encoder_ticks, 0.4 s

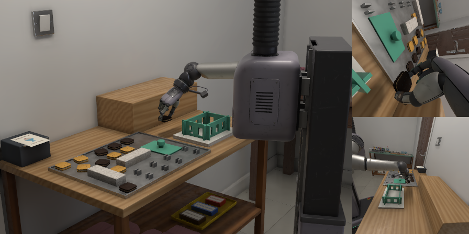R joints 131 106 44 91 -66 -57 -91, 417 -453 885, 34 -18 -92, 48 88 1, 23, tips 13 14 104, 13 64 105, 5 37 55, -9 34 50. Torso joints 766. Base. Camera 28 1221 1421, 19 -93 -30, -98 -20 -1
3544,3255,2551,3086,1297,1401,1014,23,13,14,104,13,64,105,5,37,55,-9,34,50,766,0,0,2048

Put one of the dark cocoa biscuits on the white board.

3471,3458,2779,3139,1237,1186,938,8,13,25,103,14,52,103,5,38,53,-9,35,48,766,0,0,2048
